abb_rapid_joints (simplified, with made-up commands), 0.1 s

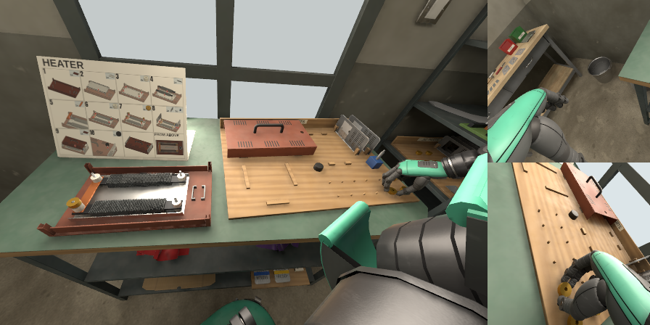R joints 117 135 -103 74 -66 80 98, 119 -697 26, 0 0 -100, 95 32 -1, 20, tips 15 28 124, 23 63 126, 6 62 126, -10 40 66, -21 39 59. L joints 88 111 -70 137 68 -75 62, 377 424 166, -1 0 -100, -85 -52 1, 96, tips 15 12 123, 21 -106 124, 4 -106 125, -13 -107 122, -28 -104 102. Torso joints 216. Base. Head -35 37. Camera 139 -50 449, 55 -46 -70, -57 -82 9
T_ROB_R: MoveAbsJ [117.0,134.7,-103.2,74.0,-65.6,79.5,97.9], v10, fine, tool0;
T_ROB_R: g_MoveTo 19.6;
T_ROB_R: Set_thumb [15.0,28.0,124.4];
T_ROB_R: Set_index [23.5,63.0,125.5];
T_ROB_R: Set_middle [6.4,62.2,125.7];
T_ROB_R: Set_ring [-9.6,40.5,65.7];
T_ROB_R: Set_little [-21.0,38.7,59.4];
T_ROB_L: MoveAbsJ [88.1,111.4,-70.3,137.4,67.7,-75.2,61.6], v10, fine, tool0;
T_ROB_L: g_MoveTo 96.0;
T_ROB_L: Set_thumb [15.0,12.0,123.1];
T_ROB_L: Set_index [21.1,-105.7,124.2];
T_ROB_L: Set_middle [4.0,-106.2,125.3];
T_ROB_L: Set_ring [-12.5,-106.9,121.6];
T_ROB_L: Set_little [-28.1,-104.4,102.2];
Set_torso [216.4];
Set_base [0.0,0.0,0.0];
Set_head [-35.2,36.8];

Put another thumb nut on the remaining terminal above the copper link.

T_ROB_R: g_MoveTo 4.2;
T_ROB_R: Set_thumb [16.0,37.0,122.4];
T_ROB_R: Set_index [23.5,61.0,124.5];
T_ROB_R: Set_middle [6.4,58.2,123.7];
T_ROB_R: Set_ring [-9.6,40.5,63.7];
T_ROB_R: Set_little [-21.0,39.7,57.4];
Set_base [0.1,-0.1,0.0];
